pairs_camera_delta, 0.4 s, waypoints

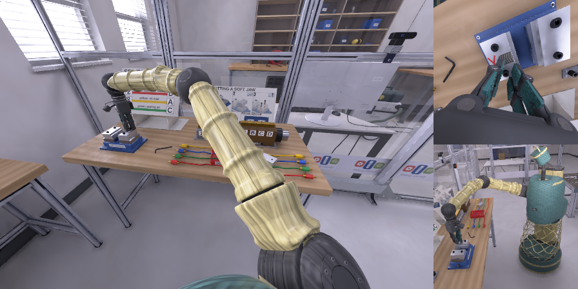R -491 -102 813, 0 83 56, -69 -41 60, 18. Base. Head -42 34. Camera 483, 0 -83 -56

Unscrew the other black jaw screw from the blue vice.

position x=+0 y=+0 z=+0 rotation rx=+0.0 ry=+37.9 rz=+25.6 | base forward=+0 left=+0 turn_left=+0.0
